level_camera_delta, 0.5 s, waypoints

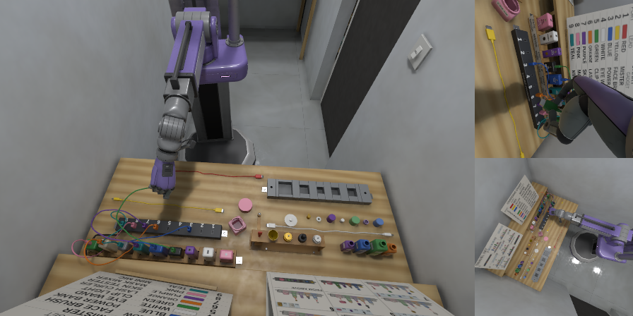R -278 712 349, -58 82 1, 25 19 -95, 0, tips 18 34 104, 19 60 104, 7 32 70, -8 29 64, -17 31 56. Base. Camera 891, -2 83 55, 100 2 0

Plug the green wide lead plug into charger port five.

R513532422477539550500t500508495i502489494m500499500r500500499l501500501 B500499500
